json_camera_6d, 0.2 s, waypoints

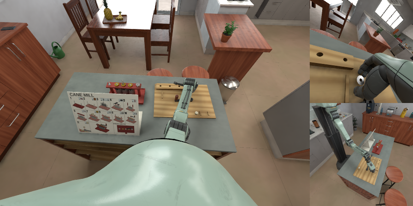R 266 -85 1047, 0 56 83, 53 -70 47, 42, tips 19 25 149, 31 86 150, 8 87 150, -13 48 80. Base. Head 11 56. Camera 848, 0 -56 -83
{"arm": {"position": [0.266, -0.085, 1.047], "rotation": [-0.848, -0.440, 0.296, 0.530, -0.703, 0.475], "gripper": 0.042, "thumb": [0.019, 0.025, 0.149], "index": [0.031, 0.086, 0.150], "middle": [0.008, 0.087, 0.150], "ring": [-0.013, 0.048, 0.080]}, "base": [0.000, 0.000, 0.000], "head": [0.191, 0.976]}

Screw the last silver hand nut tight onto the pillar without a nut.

{"arm": {"position": [0.266, -0.084, 1.047], "rotation": [-0.844, -0.443, 0.303, 0.536, -0.699, 0.472], "gripper": 0.010, "thumb": [0.019, 0.041, 0.149], "index": [0.031, 0.071, 0.150], "middle": [0.008, 0.073, 0.150], "ring": [-0.013, 0.048, 0.080]}, "base": [0.000, 0.000, 0.000], "head": [0.184, 0.973]}
